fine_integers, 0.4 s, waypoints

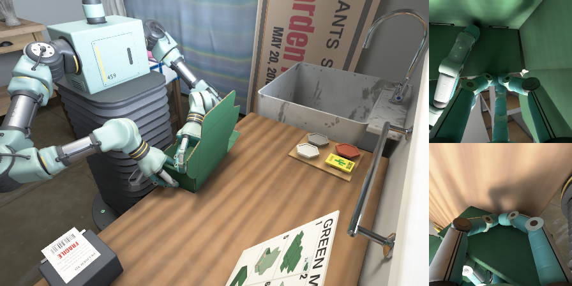R 488 -135 787, 40 35 -85, -89 39 -26, 7, tips 0 -10 144, 8 0 142, -14 8 146. L 523 -123 856, 35 -79 -51, 74 57 -37, 0, tips 0 3 145, 2 -7 145, -7 -3 147. Base. Camera 931 -494 1362, -49 63 -60, 79 61 0
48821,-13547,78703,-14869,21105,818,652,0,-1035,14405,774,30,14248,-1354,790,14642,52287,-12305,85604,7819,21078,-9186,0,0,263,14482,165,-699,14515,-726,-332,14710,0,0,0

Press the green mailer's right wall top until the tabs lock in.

48841,-13519,78679,-14875,21098,865,0,0,-434,14004,-229,28,13751,43,-211,13745,51954,-12478,84337,7731,21425,-9150,4176,0,-2040,12830,-2584,1500,11765,2724,1567,11610,-10,6,0
